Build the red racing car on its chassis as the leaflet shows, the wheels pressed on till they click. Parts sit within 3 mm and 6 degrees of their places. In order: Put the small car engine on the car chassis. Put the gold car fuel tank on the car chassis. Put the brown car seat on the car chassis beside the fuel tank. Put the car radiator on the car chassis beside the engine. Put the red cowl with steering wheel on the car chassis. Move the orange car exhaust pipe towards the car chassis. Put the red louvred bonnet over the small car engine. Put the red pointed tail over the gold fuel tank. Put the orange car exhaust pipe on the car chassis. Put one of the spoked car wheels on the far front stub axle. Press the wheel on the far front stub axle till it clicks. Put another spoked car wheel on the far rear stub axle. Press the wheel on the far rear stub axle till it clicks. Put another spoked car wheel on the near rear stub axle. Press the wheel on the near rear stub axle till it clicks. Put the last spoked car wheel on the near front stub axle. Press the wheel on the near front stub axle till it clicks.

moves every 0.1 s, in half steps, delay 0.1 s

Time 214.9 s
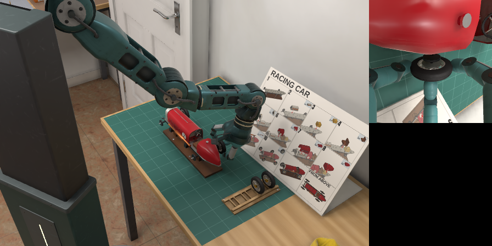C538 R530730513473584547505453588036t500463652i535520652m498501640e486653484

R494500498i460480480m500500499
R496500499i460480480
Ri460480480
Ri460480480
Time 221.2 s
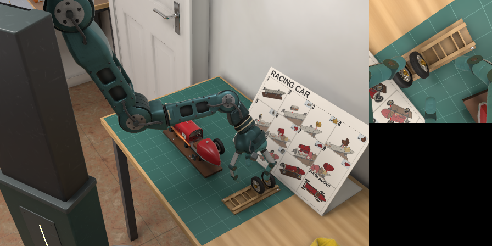C538 R546724472510598484413516547079t500452652i541524652m458524653e461668475

hold
hold
hold
R499512497
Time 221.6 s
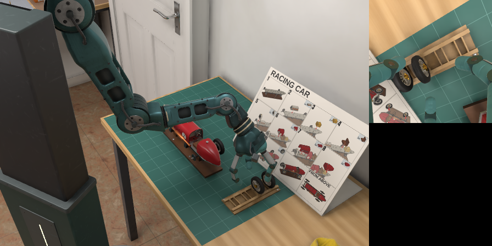C538 R547725471512598482412518545079t500452652i541524652m458524653e460668475

R499526496500502500500
R502540492
R505546491
R504538493
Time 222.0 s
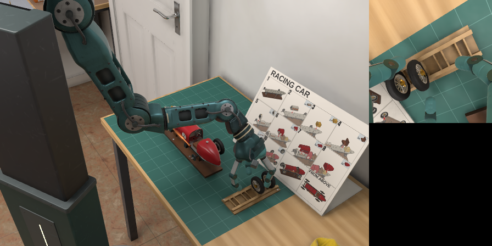C538 R547731470511598482413518545080t500452652i541524652m458524653e461668475

R503526497
R503512499
hold
hold
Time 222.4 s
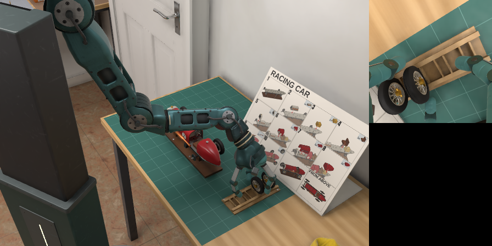C538 R548736469511598482413518545080t500452652i541524652m458524653e463668475

R498500499502500501500
hold
hold
Rt500503500i498499500m502499500
Rt500508500i493496500m507496500
